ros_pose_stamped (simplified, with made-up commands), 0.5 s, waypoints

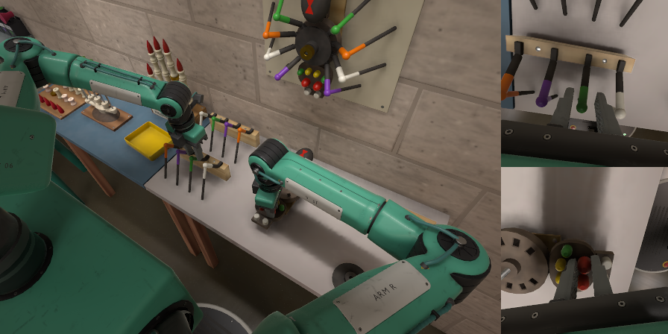R 479 -68 78, 0 0 -100, -97 -25 0, 19. L 501 221 125, 4 0 -100, -1 -100 0, 30. Base. Camera 103 -323 801, 50 41 -76, 56 -82 -8
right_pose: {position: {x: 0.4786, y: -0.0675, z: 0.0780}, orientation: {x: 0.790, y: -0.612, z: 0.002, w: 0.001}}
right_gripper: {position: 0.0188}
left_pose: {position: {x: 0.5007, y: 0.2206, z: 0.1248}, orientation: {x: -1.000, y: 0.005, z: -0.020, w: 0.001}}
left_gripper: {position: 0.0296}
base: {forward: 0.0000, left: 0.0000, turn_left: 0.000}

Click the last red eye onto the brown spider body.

right_pose: {position: {x: 0.4771, y: -0.0674, z: 0.0750}, orientation: {x: 0.790, y: -0.612, z: 0.002, w: 0.000}}
right_gripper: {position: 0.0000}
left_pose: {position: {x: 0.5007, y: 0.2205, z: 0.1249}, orientation: {x: -1.000, y: 0.005, z: -0.020, w: 0.002}}
base: {forward: 0.0000, left: 0.0001, turn_left: 0.000}
